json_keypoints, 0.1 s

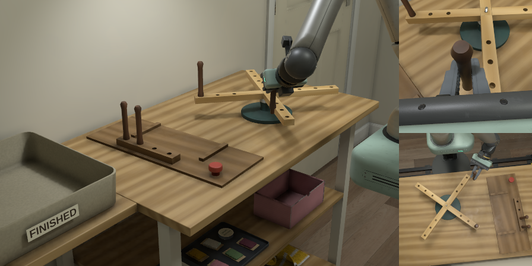R 387 181 173, 66 -48 -57, -59 -81 0, 15. Base. Camera -408 1398 687, 60 -68 -41, -75 -66 -2
{"arm": {"points": [308.1, 238.7, 242.2, 397.7, 194.6, 173.4, 377.2, 166.5, 173.4]}, "base": [0.0, 0.0, 0.000]}

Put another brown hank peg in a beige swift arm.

{"arm": {"points": [302.2, 229.1, 241.2, 387.4, 179.1, 172.4, 375.6, 163.0, 172.4]}, "base": [0.0, -0.1, 0.000]}
